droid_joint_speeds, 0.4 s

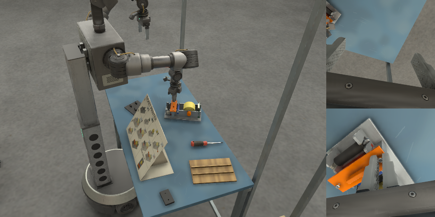R joints 89 12 -125 100 -55 -7 -131, 466 -124 938, 0 0 -100, 80 60 0, 8. L joints 136 24 -96 130 -71 40 -160, 361 140 1333, 0 0 -100, 0 100 0, 110. Torso joints 898. Base. Camera -248 -1452 2124, 33 69 -64, 91 -42 0

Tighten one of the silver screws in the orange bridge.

[-0.05, 0.03, 0.09, 0.00, -0.08, -0.03, 0.53, 1.00, 0.00, 0.00, 0.00, 0.00, 0.00, 0.00, 0.00, 0.00, 0.000, 0.000, 0.000, 0.000]
